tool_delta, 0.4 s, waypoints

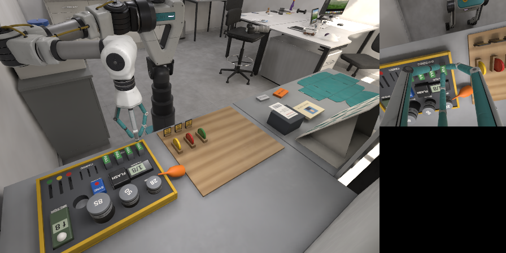R -175 494 508, 2 100 -1, 99 -2 -15, 18, tips 0 -15 199, 13 8 200, -13 8 199. Base. Camera 598, 3 65 76, 100 -5 0

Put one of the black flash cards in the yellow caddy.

R534525500499502423501t500500500i500500500m500501500 B500500500
